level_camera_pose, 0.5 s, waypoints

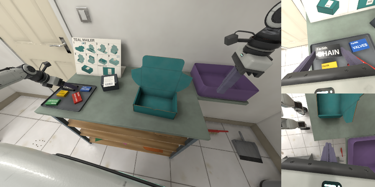R 353 289 290, 0 100 0, 40 0 91, 0. L -554 493 530, 10 86 49, 98 0 -21, 109. Base. Head 14 47. Camera 516, 0 73 68, 100 0 0
R588572323500600500540500591000 L362623382510586549598500479109 B500500500 E500500

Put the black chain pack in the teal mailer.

R588572323500600500540500591005 L363604382510586549598500479103
